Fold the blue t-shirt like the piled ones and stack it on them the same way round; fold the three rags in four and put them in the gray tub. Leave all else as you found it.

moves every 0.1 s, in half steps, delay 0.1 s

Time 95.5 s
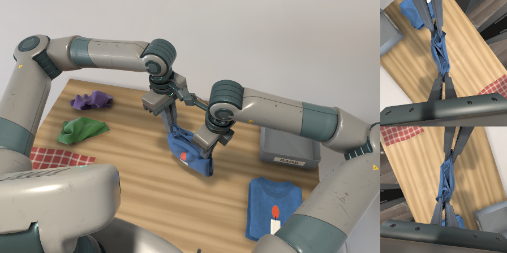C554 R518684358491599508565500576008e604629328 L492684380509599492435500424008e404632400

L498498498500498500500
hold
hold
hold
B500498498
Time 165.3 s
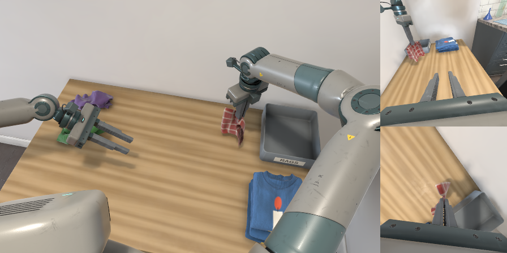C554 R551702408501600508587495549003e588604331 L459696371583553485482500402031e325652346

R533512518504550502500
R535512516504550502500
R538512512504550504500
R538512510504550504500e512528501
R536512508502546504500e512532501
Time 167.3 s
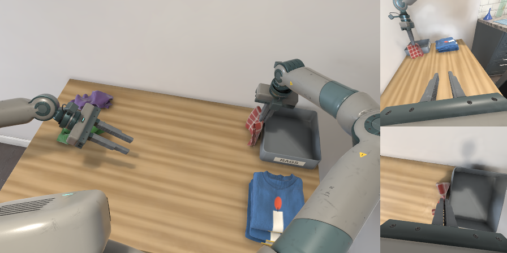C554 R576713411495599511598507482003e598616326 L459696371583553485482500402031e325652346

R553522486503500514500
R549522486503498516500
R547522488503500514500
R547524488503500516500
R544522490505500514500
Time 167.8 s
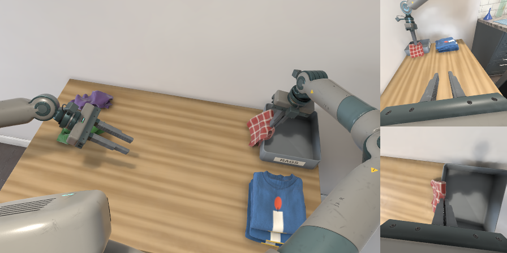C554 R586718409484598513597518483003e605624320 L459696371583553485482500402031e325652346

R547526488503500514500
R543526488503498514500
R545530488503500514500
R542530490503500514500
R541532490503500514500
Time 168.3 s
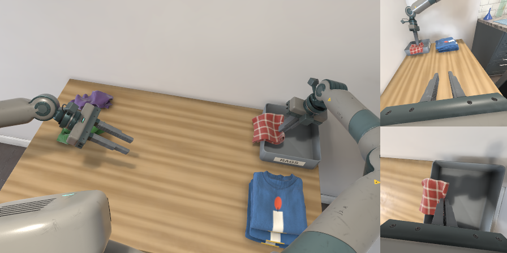C554 R595724407473595515594529484003e609633316 L459696371583553485482500402031e325652346

R539530490503498512500
R537528490503498512500
R535524490504500510500
R532522491504500510500
R532522491504500508500
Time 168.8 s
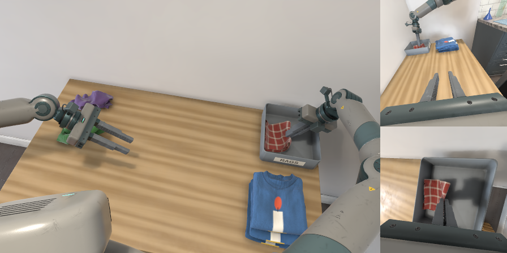C554 R603730406465592517591538485003e610641315 L459696371583553485482500402031e325652346

R528520491502500508500
R526518491502500508500
R522518493502500508500
R522516493
R520516493502500504500
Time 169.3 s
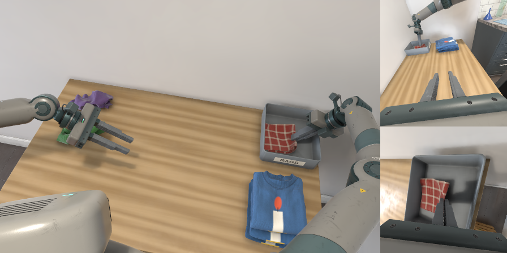C554 R609735405459589518589544486003e608648316 L459696371583553485482500402031e325652346

R518512493
R510508494
hold
R502498498500500500500
hold
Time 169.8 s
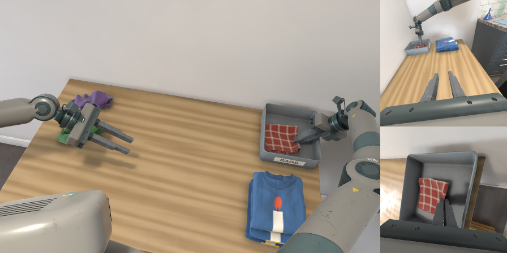C554 R613737404457589518588545486003e606652318 L459696371583553485482500402031e325652346

hold
R498498496
R502500494500500498500
R510500494498500494500
R512500495498500492507
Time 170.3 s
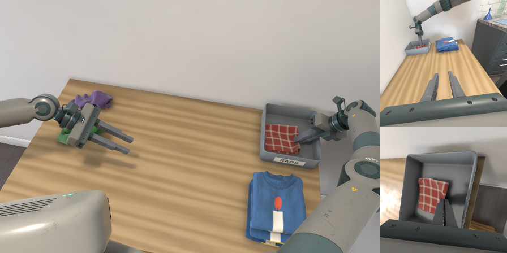C554 R613737404458589518588545486003e605652319 L459696371583553485482500402031e325652346

R508498496498500490500
R500494496498500490510
R496490496498502492500
R498482496497502488500
R504470496495502480500
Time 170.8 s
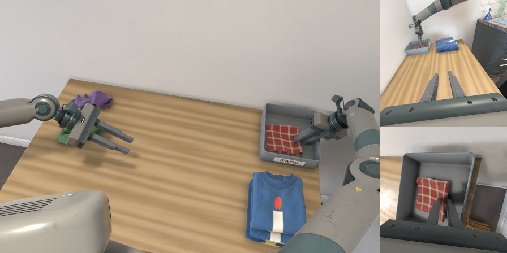C554 R614737404464592517591539485020e607650317 L459696371583553485482500402031e325652346

R510454496495502472500e514436493
R512440495493500470500e508422492
R510430492495498470505e508424496
R504426494495492472500e502432496
R496424492495486474503e498432498
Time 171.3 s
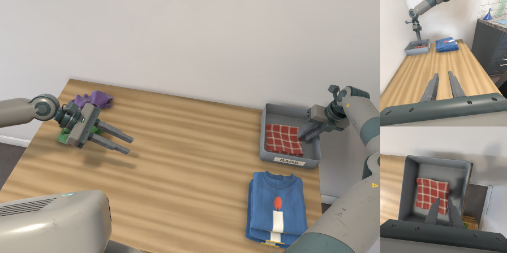C554 R616726404482597514597520484025e610637315 L459696371583553485482500402031e325652346

R488422491497482476500
R480420491497482476500
R472416491497482476500
R474428491497484480500
R482452493
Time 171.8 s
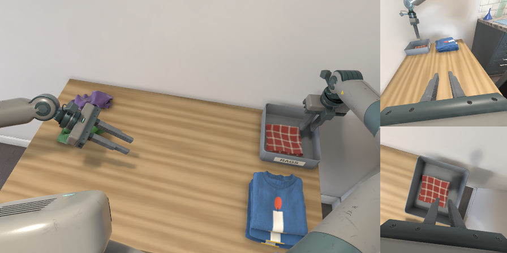C554 R613710402499599511600502496028e611622312 L459696371583553485482500402031e325652346

R492480496498496496503
hold
R500498498
hold
hold
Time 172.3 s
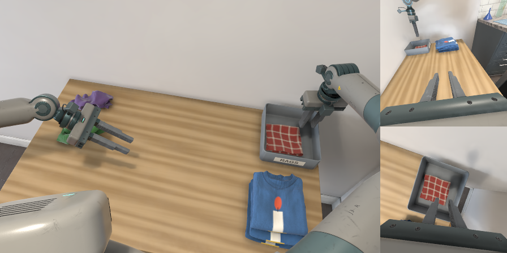C554 R612707402502599510600498499031e610617312 L459696371583553485482500402031e325652346

hold
hold
hold
R486494491498488498500 L489502514494488510500
R473488483498478498500 L477504527485478519500
R463482476498470498500 L468504539481470527500
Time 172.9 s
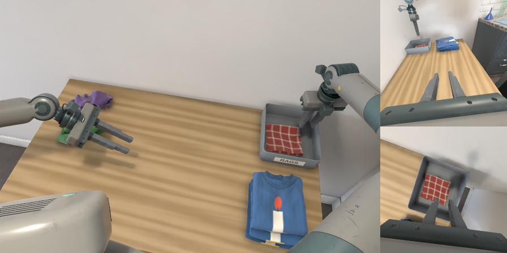C554 R611706401502599510600498502031e610617312 L458697372583555486485498401031e325652346

R459480474498466498500 L464506540479468529500
R459480474498466498500 L464506540479468529500
R457482474498466498500 L464506540479468531500
R459482472498466498500 L466506539479468531500
R457484472498466498500 L466506539479468531500
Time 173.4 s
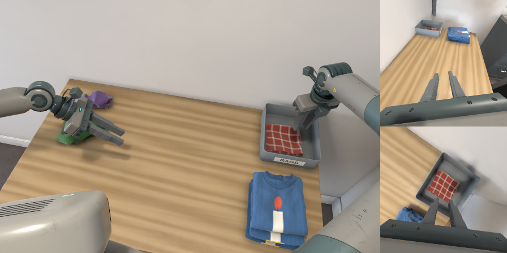C554 R602703396502600509597496526031e612614308 L450698380572569494509481402031e325646347

R457484472498466498500 L466508537479468531500
R455484472498466498500 L466508537481468531500e521478527
R455484472498466498500 L466508535481468531500e523476529
R455486470496466498500e498484496 L467508533481468531500
R455488468496466498500 L469508531479468531500
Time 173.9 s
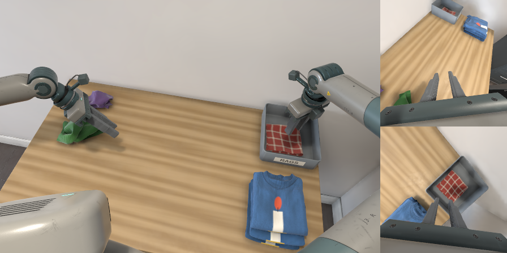C554 R593700391501600509587494549031e614611305 L443700388556582497536472411031e328642352

R455488470496466498500 L471508531479468531500
R455490468498468498500 L471508529479466529500
R453492468498468498500 L471508529481466529500
R451492466498470500500 L471508529485464525500
R449492466498472500500 L473508531489460522500
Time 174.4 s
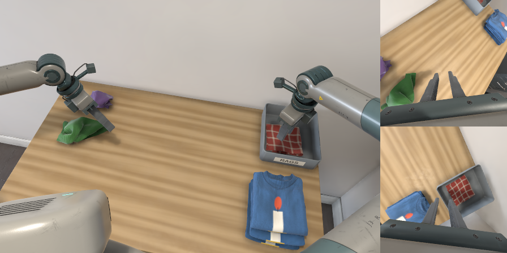C554 R584698385502600507573494568031e614609303 L437702395539592494562469428031e334639359

R447492466496472500500 L474510533493458518500
R446492464496474500500 L475514531495456518500
R444492461496474500500 L475516531495456516500
R444494461496474500500 L477518531495456516500
R444494459496474500500e494488506 L477520531495456516500
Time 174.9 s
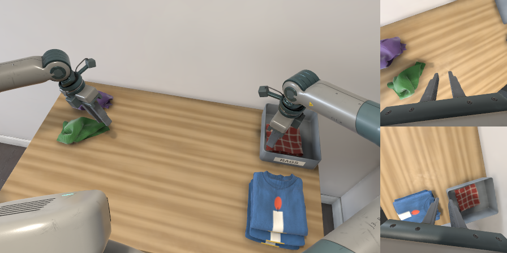C554 R573697377501600505558495581031e614607302 L431705402528596499584475453031e337637361

R444494459496474502500e492488508 L477522529495456518500
R442494459496474502500 L477524529495456518500
R442494459496474502500 L479524527495456518500
R442496459496474500500 L479526527495456516500
R442496457496474500500 L479528525495456516500e525500519
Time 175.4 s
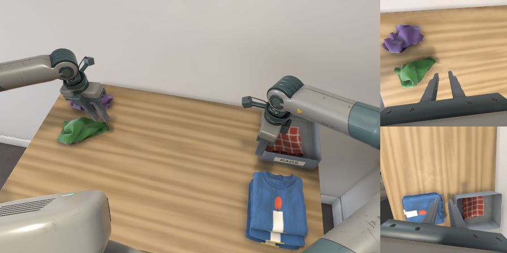C554 R561696369500600503542497591031e613605303 L427710408516599502597485483031e341637365

R442496457498474500500 L479530523495456516500
R440496455498474500500 L481528521495456518500
R440496455496474500500 L483530519495456518500
R442498457496476500500 L485530517497458516500
R459498470496482502500 L489522514497470512500
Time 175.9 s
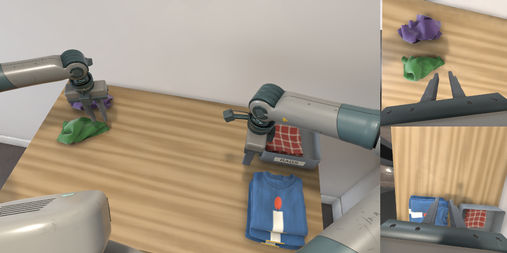C554 R549695360501600501524499597031e611603305 L422717413504600501599496515031e346638369

hold
R492498492
hold
hold
hold
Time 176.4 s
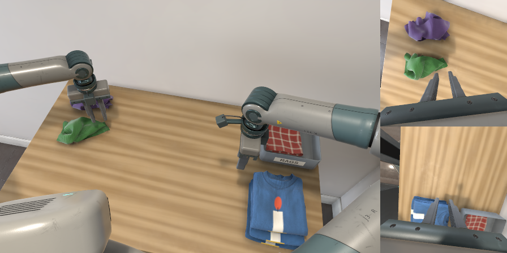C554 R545695357500600500518500598031e609603307 L421719414500600500597500525031e349639371

hold
L500528500500492500500
L500558502500486500500
L500580502500480500500
L502580504502478500500e516534507
Re496494504 L502570502502478500500
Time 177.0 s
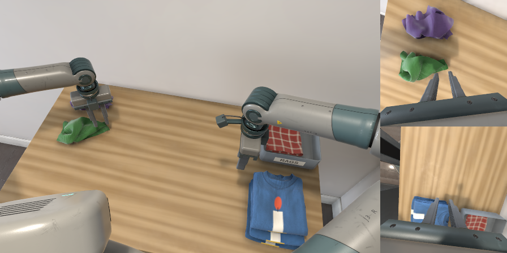C554 R545695357500600499518501598031e609603307 L421728415500600499595501533031e350643371

L502558502502480500500
L500546498500486500500
L500536498
L500528498
L500520498
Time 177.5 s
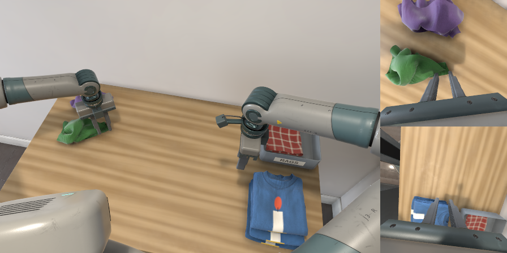C554 R545695357500600499518501598031e609602307 L422740415499600499590501543031e352648372

L500512498
hold
hold
hold
L500504498500500498493
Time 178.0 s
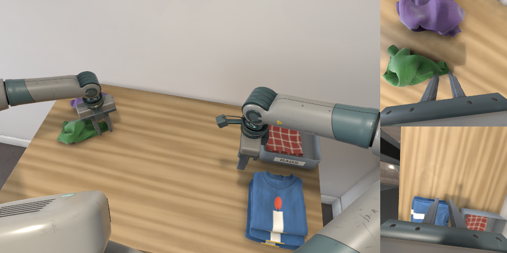C554 R545695357500600500518500598031e609602307 L422741416499600500590501543032e353649372

hold
hold
hold
L500504496500500500493
hold
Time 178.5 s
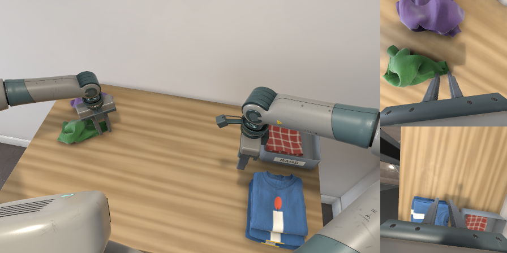C554 R545695357500600500518501598031e609602307 L422741416499600500590501543018e353649372

L500504496500500498494
L500504496500500498500
L500504498500500498495
hold
L500504498500500500495
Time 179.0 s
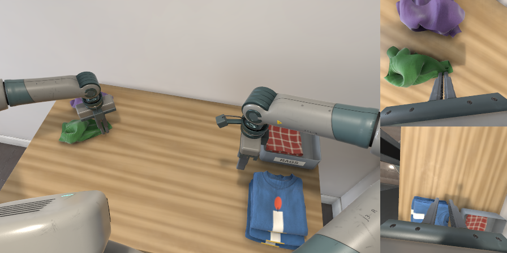C554 R545695357500600500518501598031e609602307 L422741416499600500590500543005e353649372

hold
hold
hold
L500490496
L500476496500500498510
L500464498500500498507
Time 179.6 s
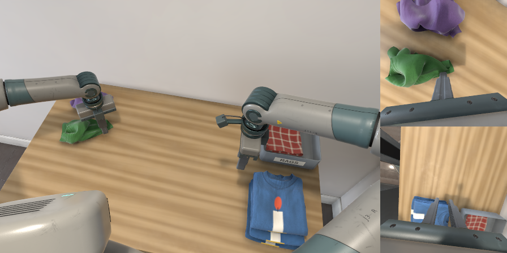C554 R545695357500600499518501598031e609602307 L422741415499600500590501543000e353649372

L500458498500500500503
L502460498
L506464498500500500510
L510470498
L512472499500500500510
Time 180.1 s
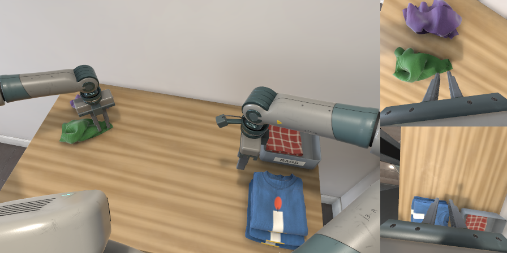C554 R545695357500600500518501598031e609602307 L422733415500600500590500543024e352646372

L518474499
L518476499
L514484499
L508490498
hold
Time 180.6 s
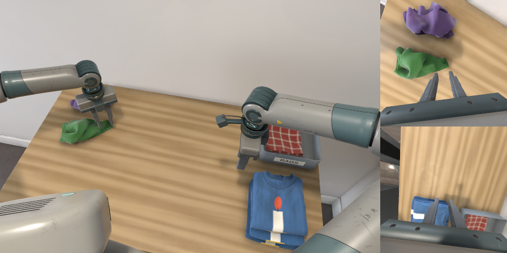C554 R545695357500600499518501598031e609602307 L425729416500600500590500543034e353644373

hold
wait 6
L500514496500494500497
L502530494500490500496
L502540492500484500500e512518505
L502540494500482500500e512518505
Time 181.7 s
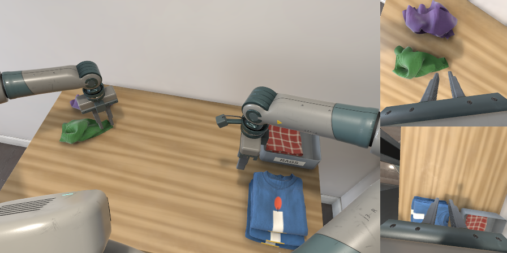C554 R545695357500600500518501598031e609602307 L425731415500600500589500546030e354645373

L500534496500482500500e508516502
L500530496500484500500e508516502
L498526498500488500497
L498522502500494500497
L496514506
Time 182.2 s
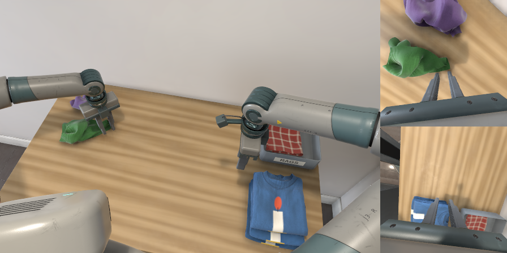C554 R545695357500600499518501598031e609602307 L426739415499600500583501556027e355648373

L494506510
L491500512
L492500510
L494504506
L498508502
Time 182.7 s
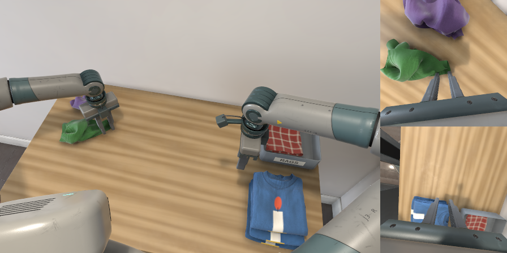C554 R545695357500600499518501598031e609602307 L424741417500600500582501557027e355649373

L500508500
L500504498
hold
hold
L500504498500500500495
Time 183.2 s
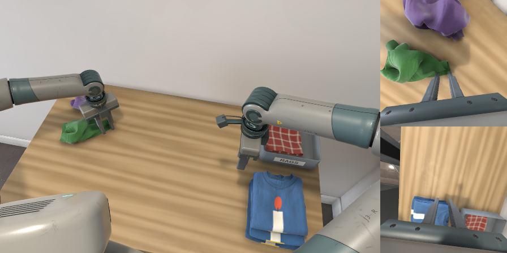C554 R545695357500600500518500598031e609602307 L424741417499600500582501557027e355650373

hold
hold
hold
L498504498500500500494
hold
hold
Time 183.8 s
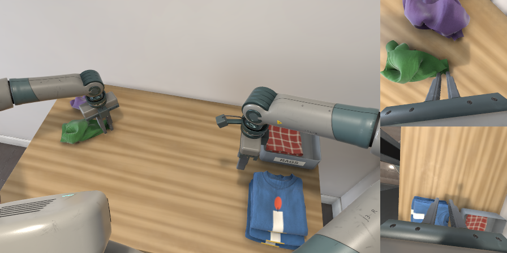C554 R545695357500600500518501598031e609602307 L424741418500600500582500557016e355650373

hold
L498504498500500500494
hold
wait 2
L500504498500500500497
hold
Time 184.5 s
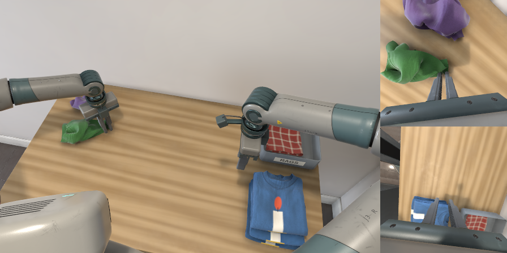C554 R545695357500600500518501598031e609602307 L424741418500600500582500557006e355650373

hold
hold
L498504496500500500495
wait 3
L498486496
L498468494
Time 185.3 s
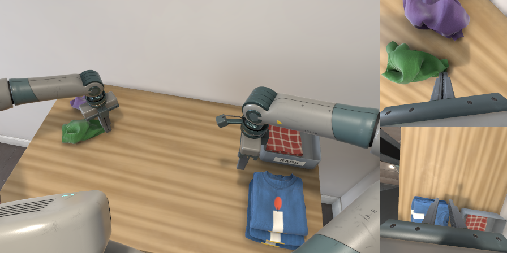C554 R545695357500600500518501598031e609602307 L424741418500600500582500557002e355650373

L500450492
L501438488
L499432488
L499428486e492462500
L501424486500504500500
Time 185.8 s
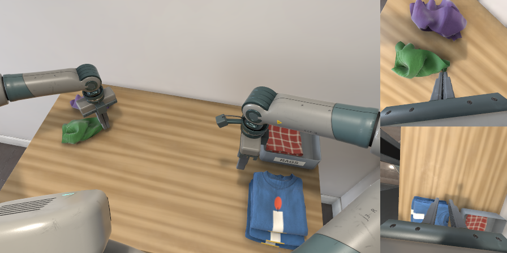C554 R545695357500600499518501598031e609602307 L424732416500600500582500557002e353646372

L501416482498508500500
L499408480498510500500
L499400476498512500500
L499394474500512500500
L501390472500512500500
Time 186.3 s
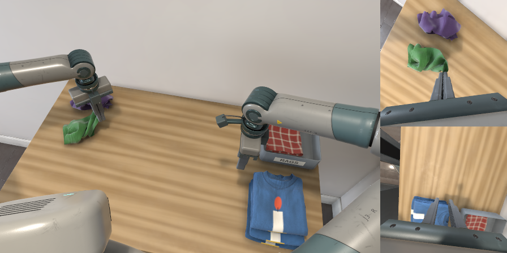C554 R545695357500600499518501598031e609602307 L424715413500600500585500553002e350638371

L501388470500512500500e496448496
L501390470500512500500
L503394470500512500500
L503398470498512500500
L505404470498516502500
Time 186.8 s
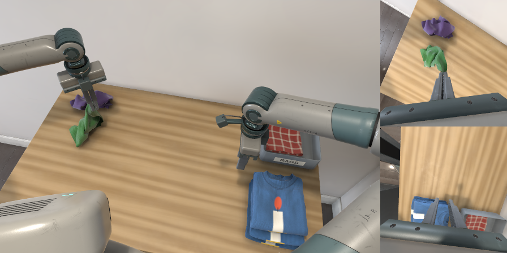C554 R545695357500600499518501598031e609602307 L424692408500600501589499545002e347627369

L507406470498520502500
L511410470500524500500
L515412469500526500500e514458503
L519414469500526500500e516456503
L522414467500526500500
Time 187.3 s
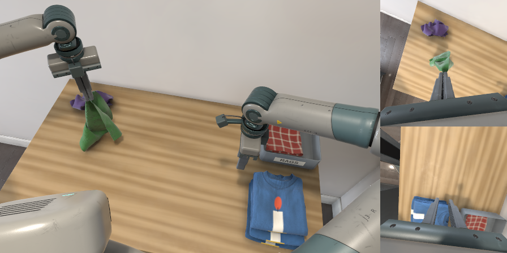C554 R545695357500600499518501598031e609602307 L426673402500600500595500532002e348619369

L524418467500524500500
L526418467500524500500
L530422465500524500500e530452505
L532422465500526500500e530438499
L534426463500526500500e530436497
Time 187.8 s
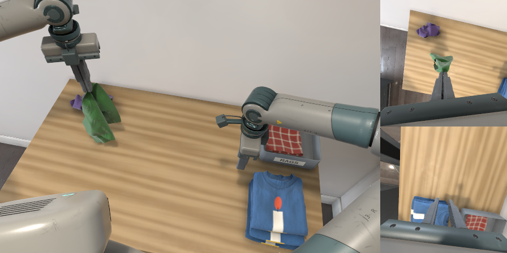C554 R545695357500600499518501598031e609602307 L431656396500600500599500514002e353610370

L532430465500524500500
L523450475498516500500
hold
hold
L500498498500502500500
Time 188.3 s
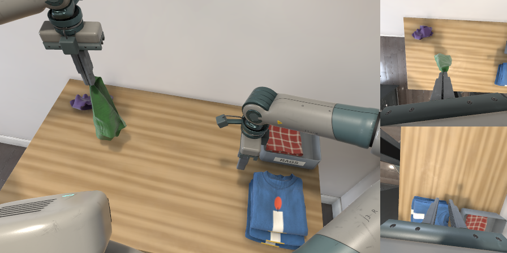C554 R546695357500600500518501598031e609602307 L437644390500600500600500500002e358600369

hold
hold
hold
hold
hold
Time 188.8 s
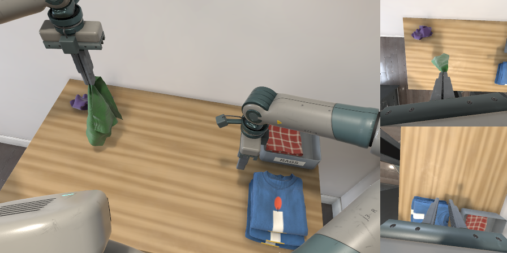C554 R545695357500600499518501598031e609602307 L437644390500600500600500499002e358600369

hold
hold
hold
hold
hold
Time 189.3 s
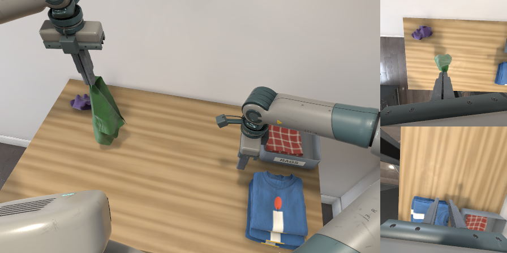C554 R545695357500600499518501598031e609602307 L437644390500600500600500499002e358600369

hold
hold
hold
hold
hold
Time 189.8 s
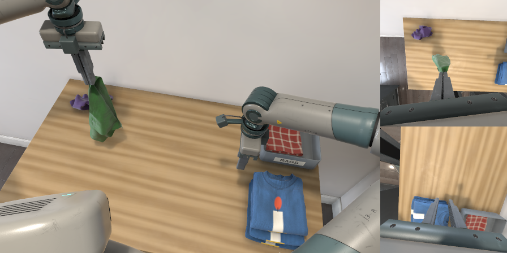C554 R545695357500600499518501598031e609602307 L437644390500600500600500499002e358600369

hold
hold
hold
hold
hold
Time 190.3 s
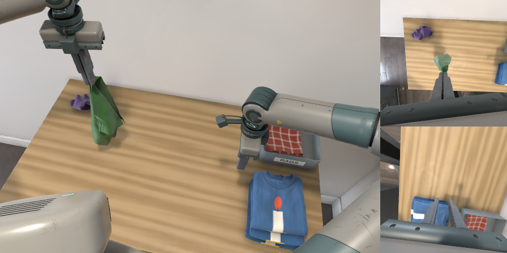C554 R545695357500600499518501598031e609602307 L437644390500600500600500499002e358600369

hold
hold
hold
hold
hold
